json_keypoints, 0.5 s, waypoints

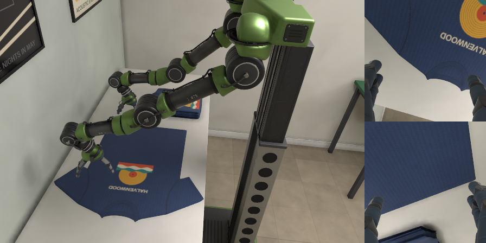R 612 -273 157, 3 -10 -99, 96 -29 6, 126, tips 0 -75 146, 12 74 147, -12 74 147. L 651 221 182, 3 0 -100, -97 -26 -3, 126, tips 0 75 145, 12 -74 147, -12 -74 147. Base. Camera 221 1119 1175, 5 -80 -59, -99 -10 5
{"right": {"points": [608.5, -260.6, 276.3, 542.2, -251.8, 152.8, 681.8, -293.8, 161.2], "thumb": [0.0, -74.8, 145.6], "index": [11.5, 73.6, 146.7], "middle": [-11.5, 73.6, 146.7]}, "left": {"points": [647.6, 221.1, 302.0, 580.2, 202.7, 180.1, 721.3, 240.0, 183.9], "thumb": [0.0, 75.2, 145.4], "index": [11.5, -74.1, 146.5], "middle": [-11.5, -74.1, 146.5]}, "base": [0.0, 0.0, 0.000]}

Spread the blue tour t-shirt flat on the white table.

{"right": {"points": [617.2, -326.6, 292.9, 575.7, -310.7, 159.6, 677.2, -409.1, 196.3]}, "left": {"points": [639.2, 254.7, 271.5, 592.9, 208.1, 147.3, 704.8, 301.6, 156.4]}, "base": [0.0, 0.1, 0.000]}
